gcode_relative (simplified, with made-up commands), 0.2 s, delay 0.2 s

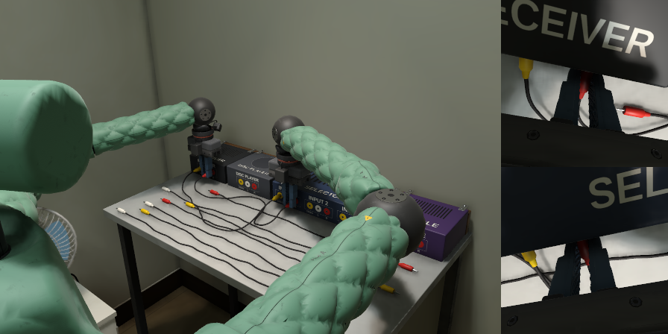R 820 316 817, -1 0 -100, 15 -99 0, 11. L 770 653 817, 0 0 -100, 15 -99 0, 11. Base. Camera 17 -521 1431, 57 72 -40, 77 -64 -5

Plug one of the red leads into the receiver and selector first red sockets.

T1 G91 G1 X3.6 Y0.6 Z0.0 A0.0 B0.0 C0.0 S0.0
T2 G91 G1 X3.4 Y0.5 Z0.2 A0.0 B0.0 C0.0 S0.0
M100 (base) -0.3 -0.1 0.0
